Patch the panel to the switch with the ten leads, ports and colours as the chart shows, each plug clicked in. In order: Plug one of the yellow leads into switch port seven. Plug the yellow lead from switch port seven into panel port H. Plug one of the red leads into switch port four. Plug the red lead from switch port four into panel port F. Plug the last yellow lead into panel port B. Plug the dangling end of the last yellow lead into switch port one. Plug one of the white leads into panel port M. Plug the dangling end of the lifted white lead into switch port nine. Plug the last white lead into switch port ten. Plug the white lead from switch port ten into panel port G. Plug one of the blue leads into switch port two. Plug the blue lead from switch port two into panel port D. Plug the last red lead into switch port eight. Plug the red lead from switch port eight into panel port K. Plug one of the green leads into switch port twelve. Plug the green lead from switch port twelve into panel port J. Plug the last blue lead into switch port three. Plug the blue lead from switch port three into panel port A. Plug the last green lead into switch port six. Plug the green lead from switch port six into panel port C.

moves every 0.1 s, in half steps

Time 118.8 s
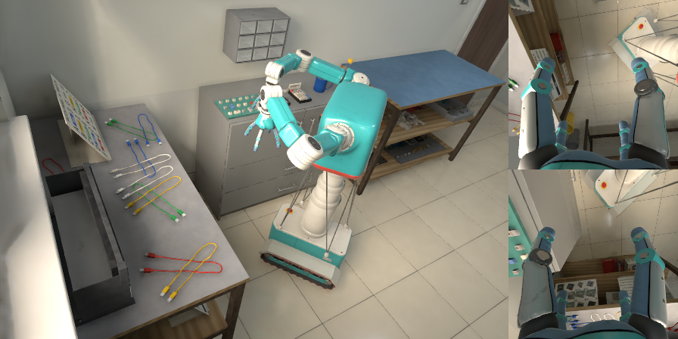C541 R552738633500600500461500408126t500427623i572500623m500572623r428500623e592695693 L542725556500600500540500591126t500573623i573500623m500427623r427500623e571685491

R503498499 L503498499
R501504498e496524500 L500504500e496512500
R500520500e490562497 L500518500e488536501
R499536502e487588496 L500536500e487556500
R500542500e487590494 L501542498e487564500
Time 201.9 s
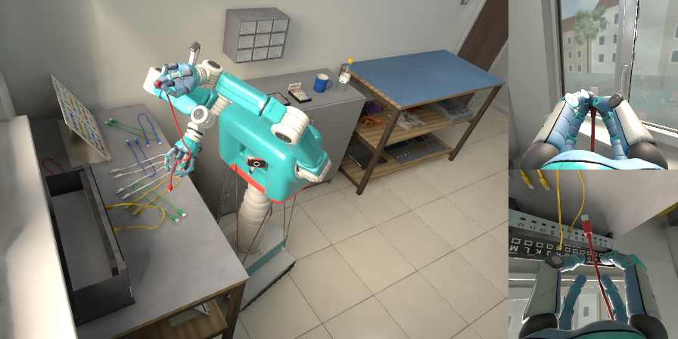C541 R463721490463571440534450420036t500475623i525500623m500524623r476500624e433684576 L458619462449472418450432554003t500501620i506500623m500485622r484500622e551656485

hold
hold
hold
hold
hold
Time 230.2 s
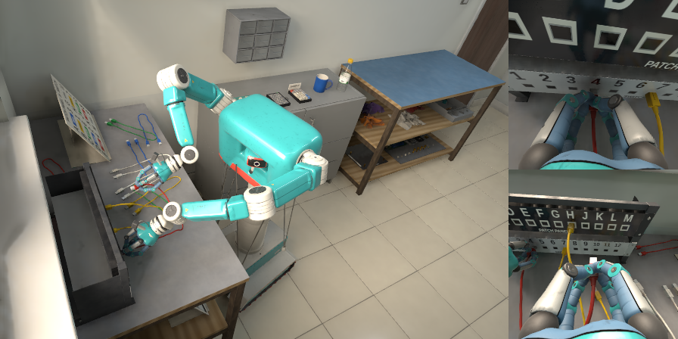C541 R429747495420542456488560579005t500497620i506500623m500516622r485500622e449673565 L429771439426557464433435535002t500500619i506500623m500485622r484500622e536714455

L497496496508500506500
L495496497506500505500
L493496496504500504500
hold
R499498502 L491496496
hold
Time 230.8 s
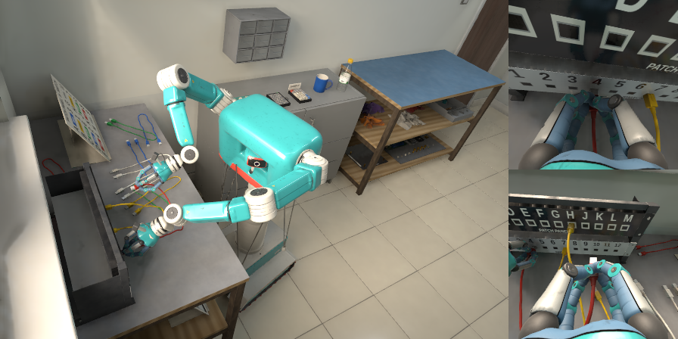C541 R430747495420542456488560579005t500497620i506500623m500516622r485500622e449673565 L429771438424557467435432533001t500500619i506500623m500485621r484500622e537715454

hold
hold
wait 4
L490496497496500500500
L490496497492500498500
L492496498490500497500
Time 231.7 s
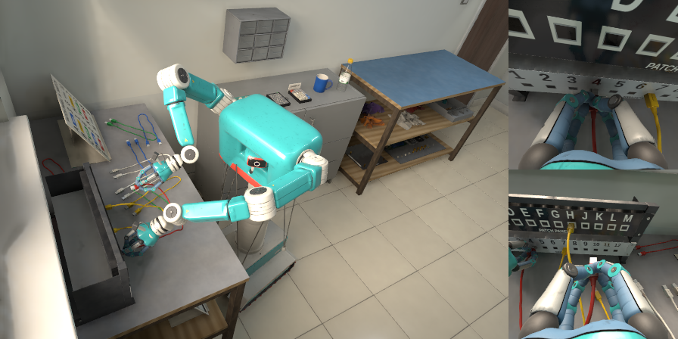C541 R430747495420542456488560579005t500497620i506500623m500516622r485500622e449673565 L429771438425557465433434534001t500500619i506500623m500485621r484500622e536714455

L494496499488500496500
L496496500487500496500
L499496502487500494500
L499496502489500495500
L497498501493500496500t500484486i467500470m500530477r532500475
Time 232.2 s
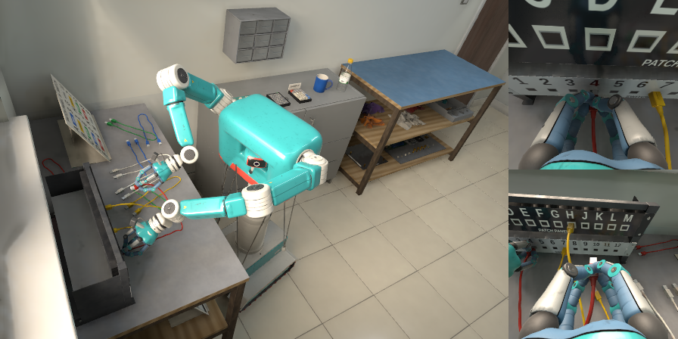C541 R429747495421542456488560579005t500497620i506500623m500516622r485500622e449673565 L428770439428557459430441541001t500500619i506500623m500485622r484500622e534713457

L496498500t500482484i465500466m500533473r535500472
L495496497497500501500
L495496497
hold
L498496499500500500500
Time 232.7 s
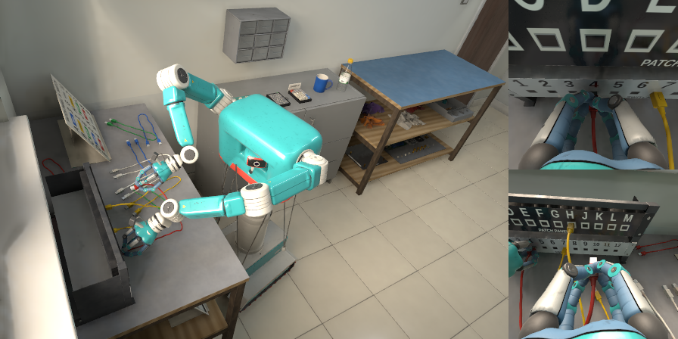C541 R429747495421542456488560579005t500497620i506500623m500516622r485500622e449673565 L428770438429556458430442542001t500500619i506500623m500485622r484500622e533713458

hold
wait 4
L498498499
L494498499
L492498498
L489498495
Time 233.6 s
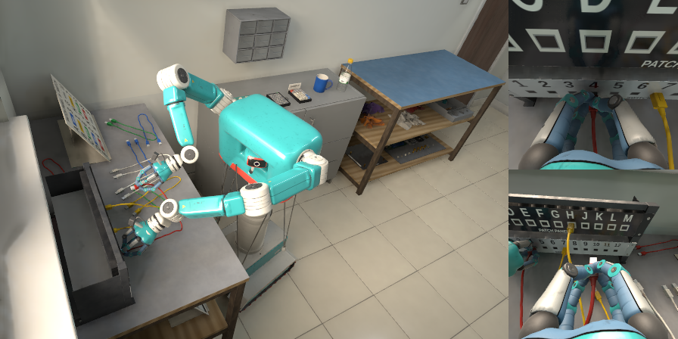C541 R429747495420542456488560579005t500497620i506500623m500516622r485500622e449673565 L427770438429557458430443542001t500500619i506500623m500485622r484500622e533713459

L486498493
L484500492
L484500492
L487500494
L486500493
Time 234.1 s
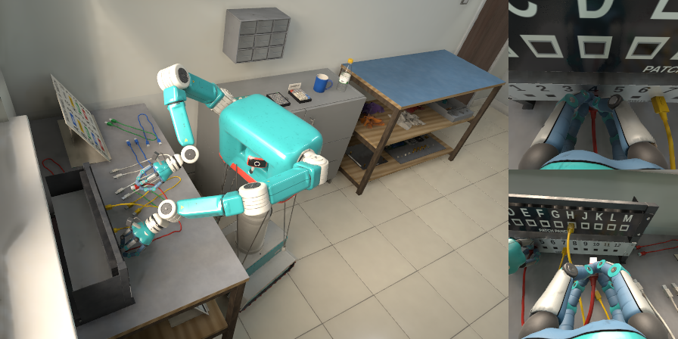C541 R430746495420541456488560579005t500497620i506500623m500516622r485500622e449673565 L426771438429557458429443542001t500500619i506500623m500485622r484500622e531715460

hold
L489500495
L493500496
L498498499
hold
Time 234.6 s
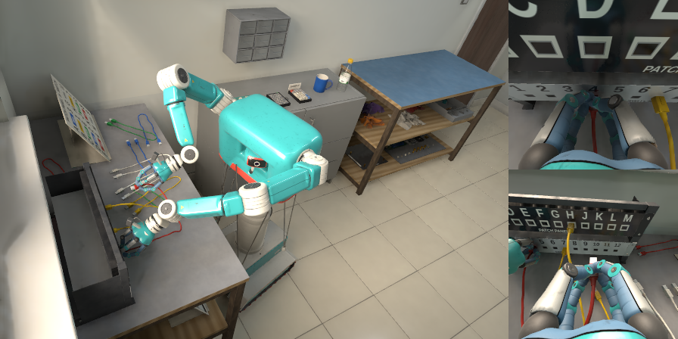C541 R429747495421542456488560579005t500497620i506500623m500516622r485500622e449673565 L426771438429557458430443542001t500500619i506500623m500485622r484500622e532714460

hold
hold
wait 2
L500498500
L502498501t500483485i465500467m500533474
Lt500491491i474500478m500525482r527500481
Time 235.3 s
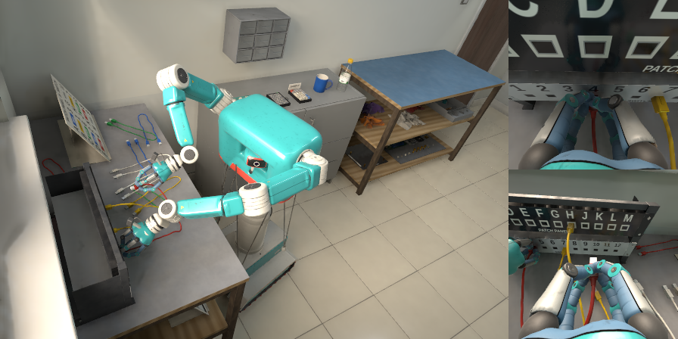C541 R429747495421542456488560579005t500497620i506500623m500516622r485500622e449673565 L426771438429556458430443542001t500500619i506500623m500485622r484500622e532714459

L500498500t500508500i496500493m500509495r510500494
Lt500518504i513500500m500495501r496500501
Lt500520505i515500501m500493502r494500501
L502496501m500492502r493500501
L504496502t500510503i509500502m500494501
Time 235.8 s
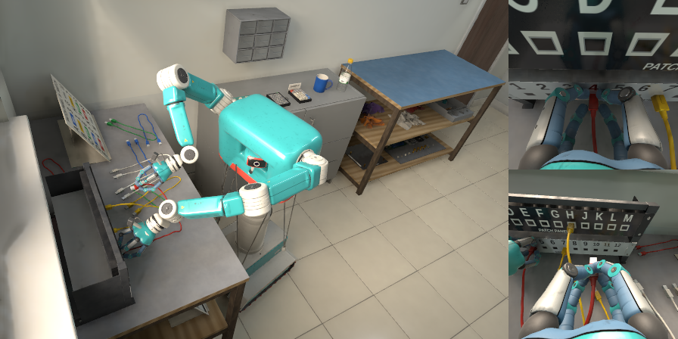C541 R429747495421542456488560579005t500497620i506500623m500516622r485500622e449673565 L426771438429556458430443542024t500516621i517500622m500479623r478500623e532714459

L509490504t500509503i508500502m500498500r498500500
R501492498 L515486510t500509503i507500502
R507466481 L529478519t500507502i503500501m500501500r501500500
R513438464500502500500 L543472526t500501500i499500500
R519418449 L556462532t500498499m500501500
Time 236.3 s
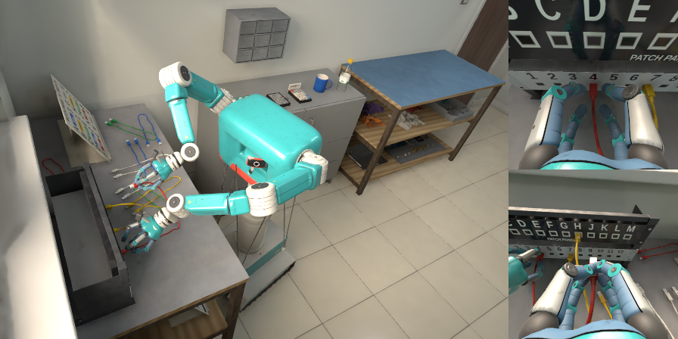C541 R431738489420542457489560579005t500497620i506500623m500516622r485500622e452671565 L434766442428556458430442542034t500525624i523500623m500478623r478500623e537709455

R521416439 L563456536t500497499
R521446435e538498470 L568450538
R520488432 L573446541
R519532431502500501500 L574444535t500499500
R515564434 L570442521t500502500i503500500m500497500r497500500
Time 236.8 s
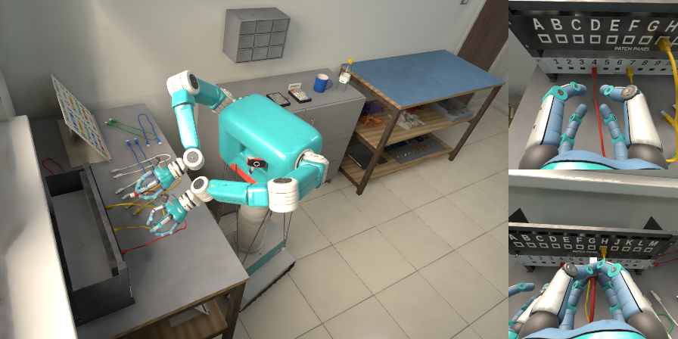C541 R436735471420542458489559580005t500497620i506500623m500516622r485500622e460673556 L453752452428556458430442542031t500522623i522500623m500478623r478500623e551695448

R502568443 L563442494500500500500
R484558452 L557440466
R468540462 L547440436499500502500t500501500
R457526470 L541440413500500504500e576474486
R462516479 L535444408500500504500
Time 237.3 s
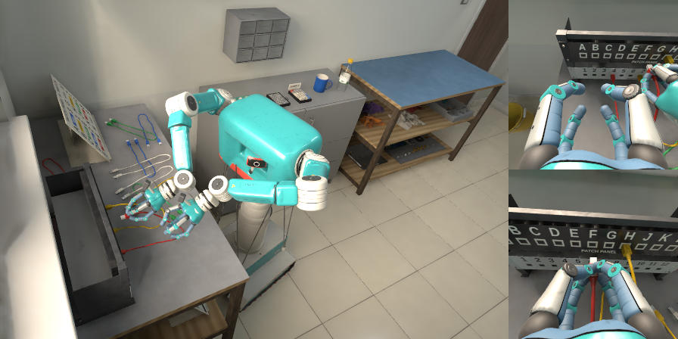C541 R429747459420542458489559580005t500497620i506500623m500516622r485500622e461689545 L466737436427554458432440542036t500525623i525500623m500475623r475500623e571685444

R476510486 L528450418
R487504494 L520462438499502502500
L513478464
L506488483499500502500
L502494496
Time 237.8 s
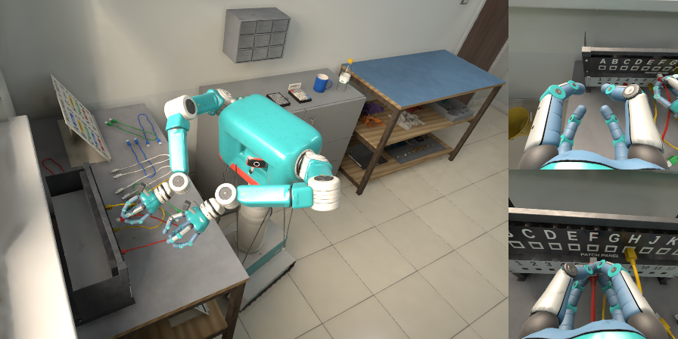C541 R426749457420542457489559580005t500497620i506500623m500516622r485500622e460693544 L470731424426553459433440543036t500525623i525500623m500475623r475500623e579683443

hold
hold
R502496501500502500500
hold
hold
hold
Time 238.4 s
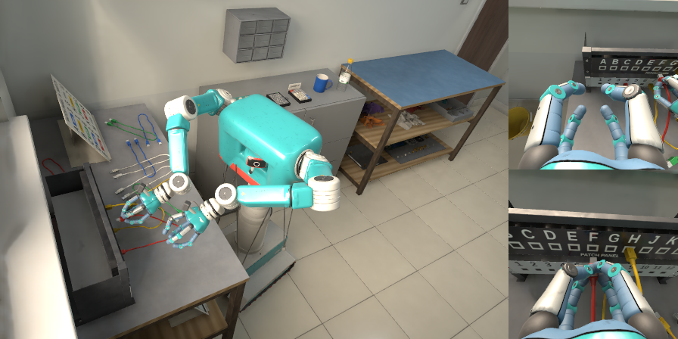C541 R426749457420542458489559580005t500497620i506500623m500516622r485500622e460693544 L470731424426553458433440543036t500525623i525500623m500475623r475500623e579683443

hold
R495496497496498498500
R489494495492498498500
R486494493492500498500
R486494493494500499500
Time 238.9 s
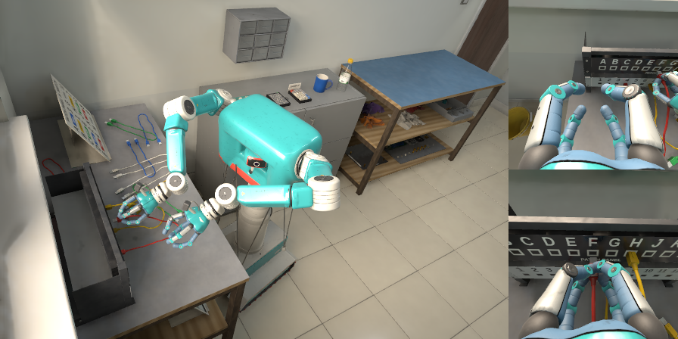C541 R424748456421541455490563577005t500497620i506500623m500516622r485500622e459693545 L470731424426553458433440543036t500525623i525500623m500475623r475500623e579683443

R488496492
R489496495e503502499
R493498496
R495496497
R494498499
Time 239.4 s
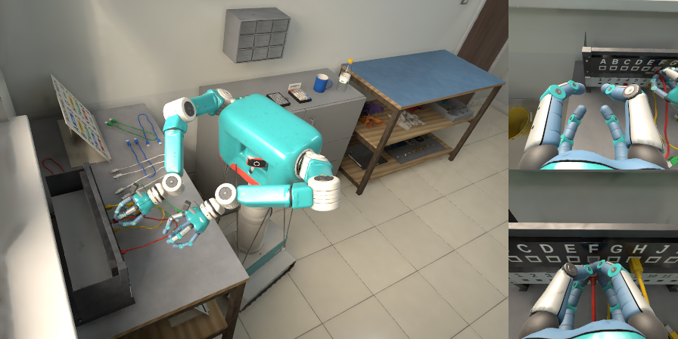C541 R421748454421541455489564576005t500497620i506500622m500516622r485500622e459695544 L470731424426553458433440543036t500525623i525500623m500475623r475500623e579683443

R494496499
hold
R496496500
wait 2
R494498499
R492498498
R490498497
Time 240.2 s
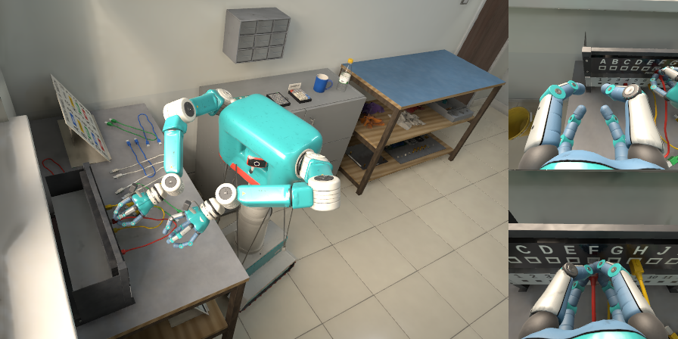C541 R421748454421541455489564576005t500497620i506500622m500516622r485500622e459695544 L470731424426553458433440543036t500525623i525500623m500475623r475500623e579683443

R488498496
R488498496
R485498495
R481498493
R479500492
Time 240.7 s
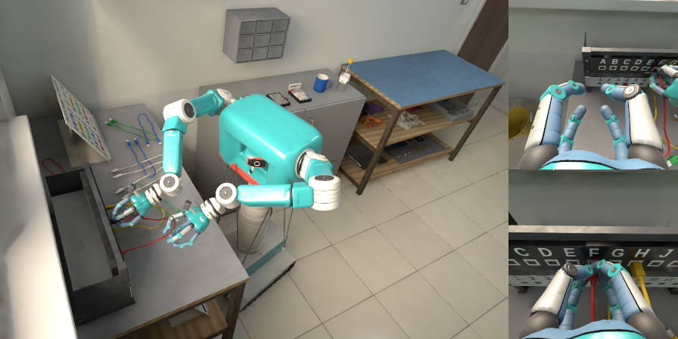C541 R420748453421541455489564576005t500498620i506500622m500516622r485500622e458697544 L470730425426553458433440543036t500525623i525500623m500475623r475500623e579683443

R478500491
R483500494
R485500495
R487500496
R492500498
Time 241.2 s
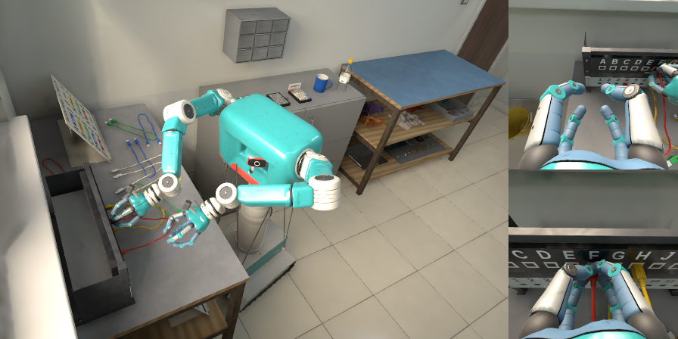C541 R419748453421541455490564576005t500498620i506500622m500516622r485500622e458697543 L470730425426553458433440543036t500525623i525500623m500475623r475500623e579683443

R496498500
hold
R496498500
hold
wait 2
R499498502 L508496502510494503500
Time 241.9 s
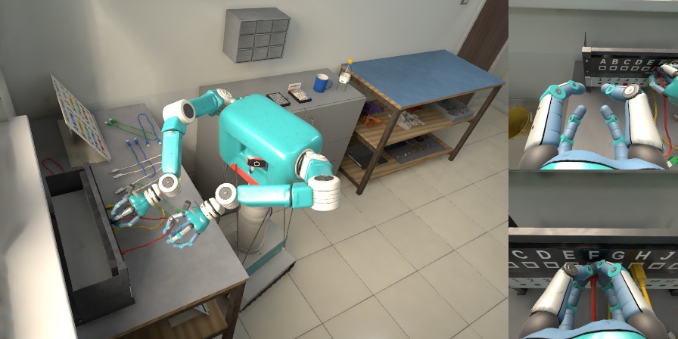C541 R419748453421541455489564576005t500498620i506500622m500516622r485500622e458697544 L470731424426553459433439542036t500525623i525500623m500475623r475500623e579683443

R501496503t500520483i466500467m500466473r534500473 L516492504522486509500
Rt500512490i475500478m500474482r526500482 L529484505539474515500
R499496502t500495499i497500494m500491495r509500495 L540480509555462520500
Rt500482503i514500500m500504501r495500501 L548476511564454523500
Rt500482503i515500501m500507501r493500501 L551478510569450523500
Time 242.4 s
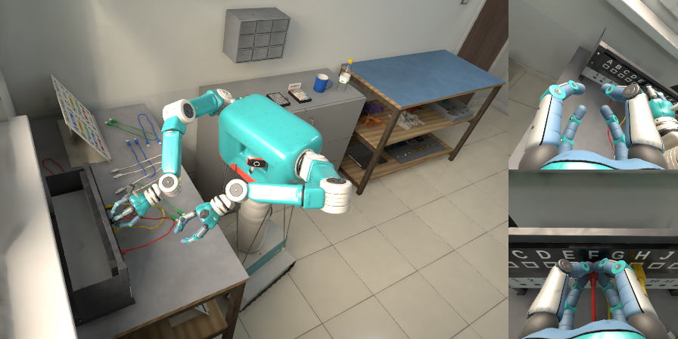C541 R419748453421541455489564576017t500488621i511500621m500517622r483500622e458697544 L480727426429559461440421488036t500525623i525500623m500475623r475500623e588684442

R502496501m500507501r493500501 L551478510569448523500
R504498502r494500501 L551476510567448522500
R507496504t500497501m500502501r498500501 L553476511567446522500e544494506
R513494506m500499500 L551476510565444521500e540492509
R524488514m500499500r501500500 L551476510564442519500
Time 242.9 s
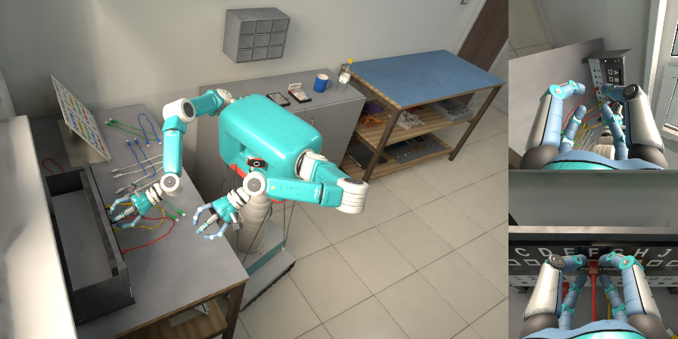C541 R421748454421541455490564576031t500478623i521500623m500522623r477500624e458696544 L493721428435568466482442420036t500525623i525500623m500475623r475500623e600683443

R538482523 L551476510564440519500
R548474529 L553474511562438520500
R556468532t500501500r501500500e515452514 L553476511561438517500
R558458540e516442521 L551476510559438516500
R555454552501498498500t500497500i504500500m500503500r498500500e512436530 L551476510559436516500
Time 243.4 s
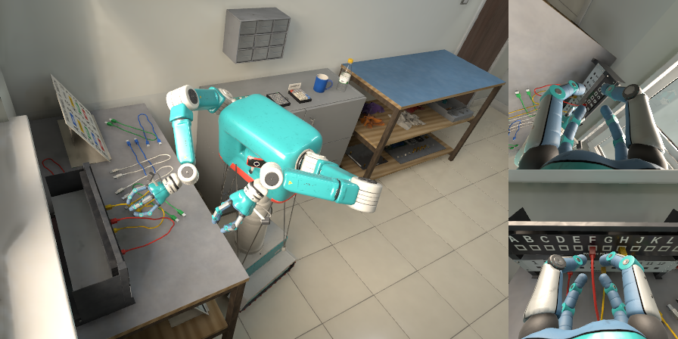C541 R434740463421541454489564576030t500478623i521500623m500522623r478500623e461684548 L508715431441575471541497409036t500525623i525500623m500475623r475500623e610683445

R531450573503496495500t500497500 L551476510559434516500
R500452594506494492500 L549478509556434512500
R477452609507490490500m500501500 L545478509550438512500
R466456617507488490500 L538480508542448510500
R463456620507490490500 L528486507529464505500e515494510
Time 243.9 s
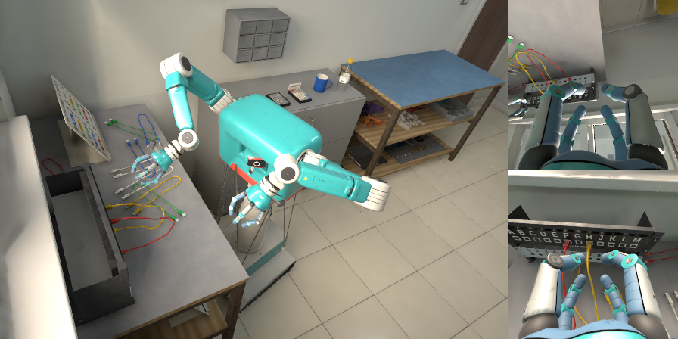C541 R432728490428549450487561578036t500475623i525500623m500525623r476500623e451665572 L519711433447581476579538452036t500525623i525500623m500475623r475500623e618684447

R461456619508490488500 L516492504519476503500
R461456619508490488500 L508494502
R464456616508490488500e457506657
R464456618509488491500e456532664 L502496501500500500500
R461456619509488491500e464554661
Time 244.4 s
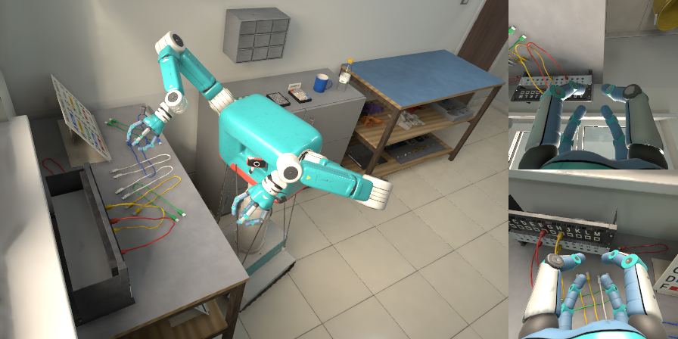C541 R421717522439559447484556581036t500475623i525500623m500525623r476500623e439664614 L521710433448582477582541460036t500525623i525500623m500475623r475500623e619683448

R464460607507490490500
R471466590506492492500
R480476562504494496500e494548571
R488484538
R494492517501500498500
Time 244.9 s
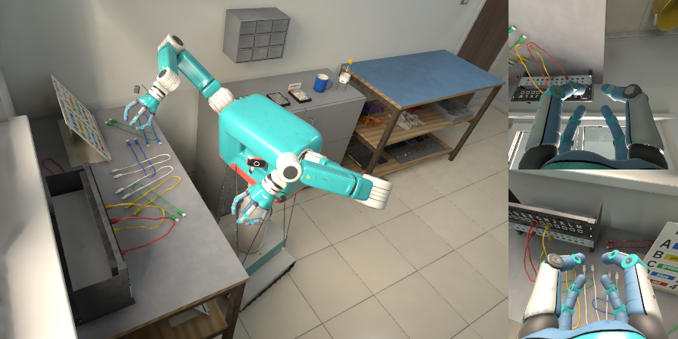C541 R415710540445564446482555582036t500475623i525500623m500525623r476500623e436677641 L521710433448582477582541460036t500525623i525500623m500475623r475500623e619683448

R500494504
L502498501
hold
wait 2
B496500499
B484500496
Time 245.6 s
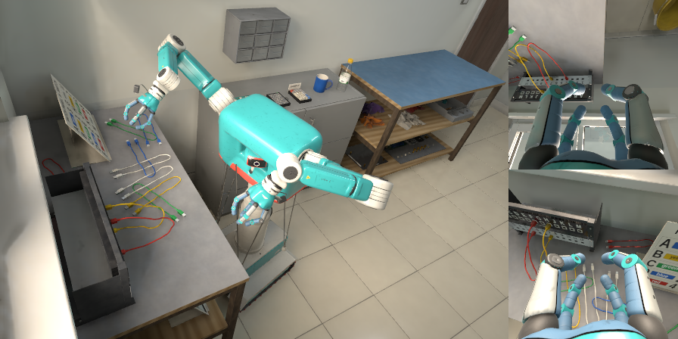C541 R416710540446564446483554582036t500475623i525500623m500525623r476500623e437678642 L521710433448582477582541460036t500525623i525500623m500475623r475500623e620683449

B469500492
B457500488
B451500486
B449500484
B455500485
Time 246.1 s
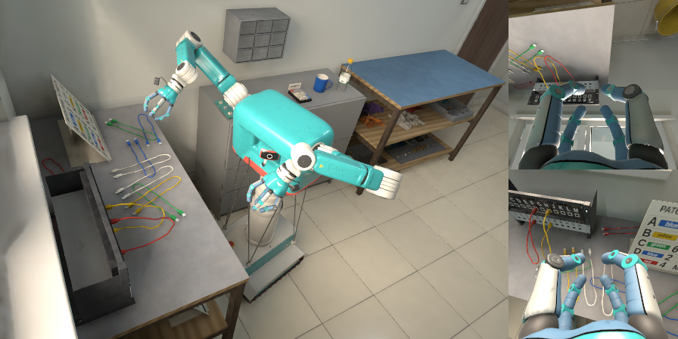C541 R432710560444564448485555582036t500475623i525500623m500525623r476500623e456678661 L534710450447582478581541457036t500525623i525500623m500475623r475500623e633683462

B466499487
B482499490
hold
hold
hold
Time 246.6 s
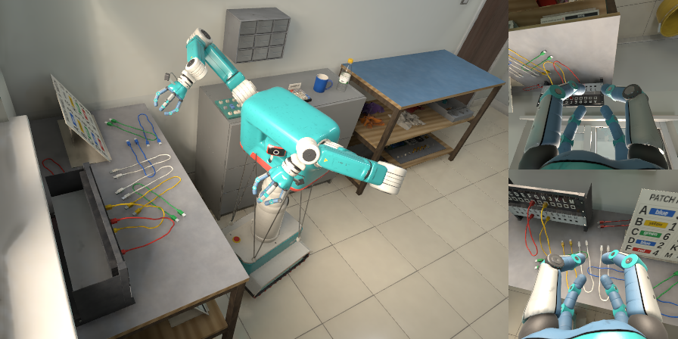C541 R437711569443564449488554583036t500475623i525500623m500525623r476500623e464678670 L536711457447582480580541456036t500525623i525500623m500475623r475500623e636683467

hold
hold
hold
hold
hold
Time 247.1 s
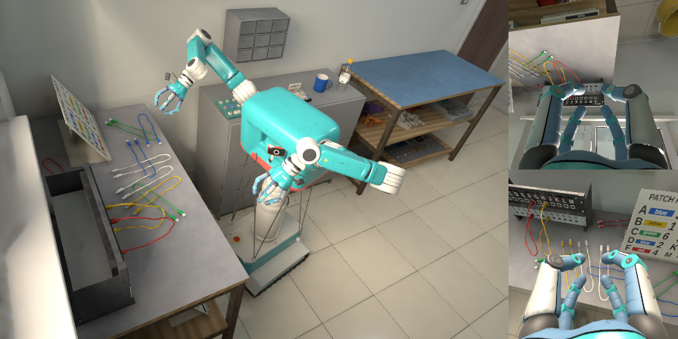C541 R438710570443564449487555583036t500475623i525500623m500525623r476500623e464678670 L537710457447582480580541455036t500525623i525500623m500475623r475500623e636683467

R497506487500498500500 L503496504
R489520468500496500500 L502496505
R478540442503494499500
R469554420503490499500
R465564404501488498500
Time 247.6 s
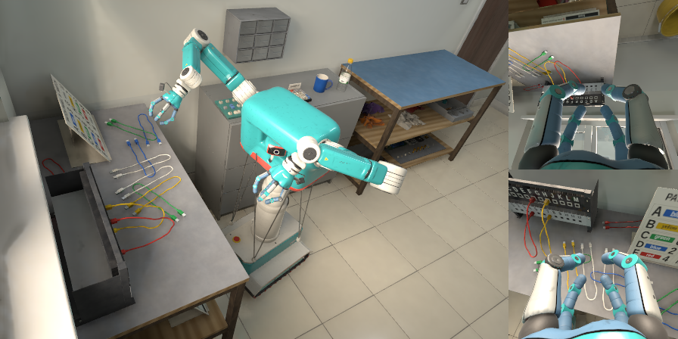C541 R433718558445565447484553583036t500475623i525500623m500525623r476500623e460675658 L537710458447582479580541455036t500525623i525500623m500475623r475500623e636683467

R464570397501488498500e471500396
R462570396501486498500e474510391
R462568396503486499500
R461570398503486499500
R462570396500486500500
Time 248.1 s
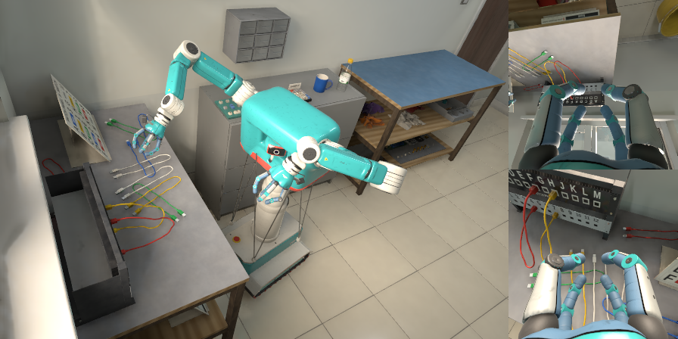C541 R423738529454568443475552582036t500475623i525500623m500525623r476500623e453679629 L537710458447582479580541455036t500525623i525500623m500475623r475500623e636683467

R463570399500488500500
R466570407500488500500
R472570426500490500500
R479574447500494500500e500560437
R487574471e501550458
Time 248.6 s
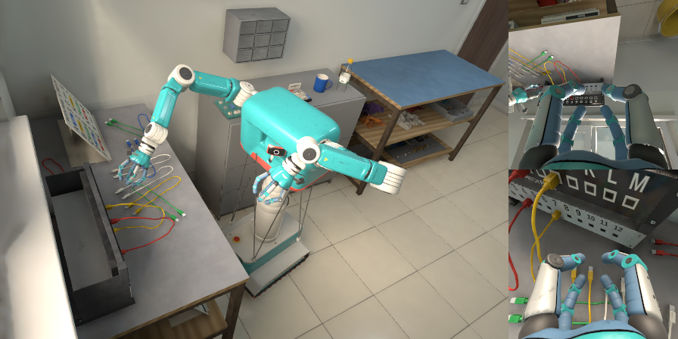C541 R415759507460569439468551580036t500475623i525500623m500525623r476500623e452696606 L537710458447582480580541455036t500525623i525500623m500475623r475500623e636682467

R496572489497498501500e497544474
R499556497
R500534500
R502516501
hold
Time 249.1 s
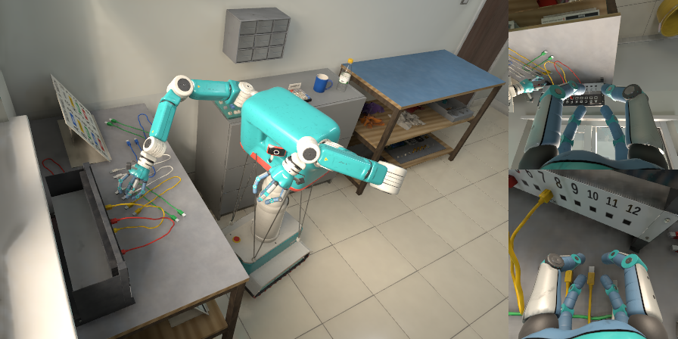C541 R414773505460568438467552579036t500475623i525500623m500525623r476500623e451704602 L537710458447582480580541455036t500525623i525500623m500475623r475500623e636683467

hold
hold
hold
hold
hold
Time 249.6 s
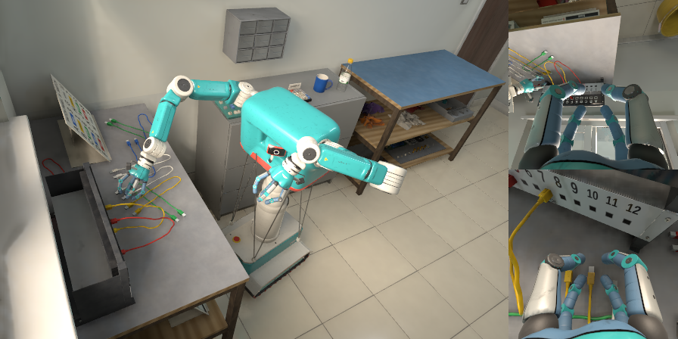C541 R414773505460568438467552579036t500475623i525500623m500525623r476500623e451704602 L537710458447582480580541455036t500525623i525500623m500475623r475500623e636683467

hold
hold
hold
hold
R504510502502502501500
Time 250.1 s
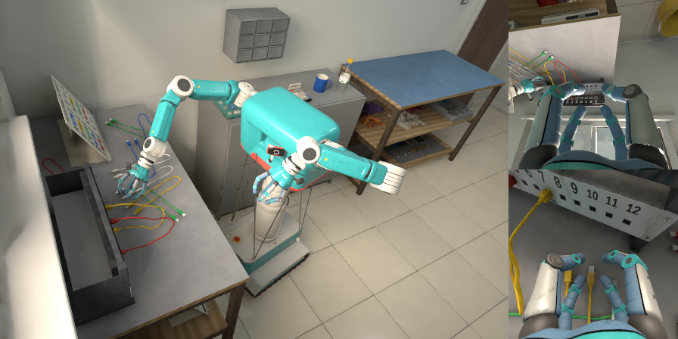C541 R414773505460568438467552579036t500475623i525500623m500525623r476500623e451704602 L537710458447582480580541455036t500525623i525500623m500475623r475500623e636683467

R508526502502504501500
R510538503500506500500 L504498502
R508538502
R506530501500502500500
R504522502 L501496503
